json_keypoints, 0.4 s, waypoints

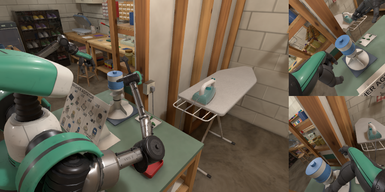R 574 177 328, 6 87 -48, 100 -8 -1, 96, tips 15 -23 117, 21 117 118, 4 117 119, -13 118 115, -28 115 95. L 456 424 337, 0 0 -100, -98 20 0, 28, tips 15 -17 124, 15 -76 125, 6 -44 74, -10 -41 66, -21 -40 60. Base. Camera -12 -542 738, 61 61 -50, 71 -71 0
{"right": {"points": [566.2, 72.6, 385.6, 515.7, 181.8, 328.3, 631.3, 173.1, 326.9], "thumb": [15.4, -23.0, 117.2], "index": [20.9, 116.8, 117.9], "middle": [3.9, 117.4, 118.9], "ring": [-12.6, 117.9, 115.1], "little": [-28.0, 114.6, 94.6]}, "left": {"points": [456.4, 423.9, 456.7, 432.7, 428.8, 336.8, 479.6, 419.4, 336.7], "thumb": [14.9, -17.1, 124.4], "index": [14.9, -76.3, 125.3], "middle": [6.2, -43.7, 74.3], "ring": [-9.6, -40.6, 66.0], "little": [-21.2, -39.5, 59.7]}, "base": [0.0, 0.0, 0.000]}

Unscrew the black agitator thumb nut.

{"right": {"points": [577.9, 132.5, 349.7, 529.8, 248.7, 305.4, 645.3, 238.2, 304.3], "thumb": [15.3, -22.3, 117.5], "index": [20.9, 116.9, 117.8], "middle": [3.9, 117.5, 118.9], "little": [-28.0, 114.7, 94.7]}, "left": {"points": [456.3, 424.7, 456.6, 433.4, 429.9, 336.5, 480.6, 420.1, 336.8], "thumb": [14.4, -17.1, 124.7], "index": [15.3, -75.8, 125.6], "middle": [6.0, -43.7, 75.0], "ring": [-9.7, -40.7, 66.0], "little": [-20.8, -39.7, 59.9]}, "base": [0.0, -0.1, 0.000]}
